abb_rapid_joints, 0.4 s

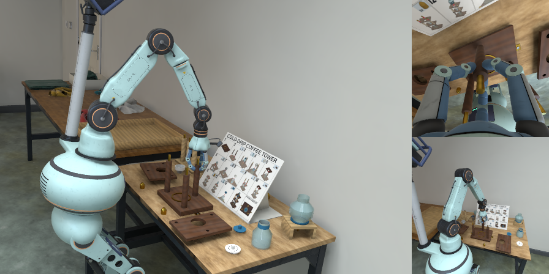R joints 19 21 122 6 28 119, 362 -129 161, 0 0 -100, -79 -61 0, 19, tips 0 -17 145, 17 3 145, -12 14 145. Torso joints 248. Base. Camera -547 -1575 839, 52 80 -30, 85 -52 9
MoveAbsJ [18.5,20.6,122.4,6.1,28.2,118.8], vmax, fine, tool0;
g_MoveTo 19.3;
Set_thumb [0.0,-17.2,145.0];
Set_index [16.9,2.6,144.6];
Set_middle [-11.8,14.5,144.9];
Set_torso [248.0];
Set_base [0.0,0.0,0.0];

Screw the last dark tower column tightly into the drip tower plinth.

MoveAbsJ [18.5,20.3,122.6,5.9,28.3,119.7], vmax, fine, tool0;
g_MoveTo 22.9;
Set_thumb [0.0,-20.7,145.0];
Set_index [19.6,4.0,144.7];
Set_middle [-14.3,15.9,144.9];
Set_base [-0.2,-0.1,0.0];
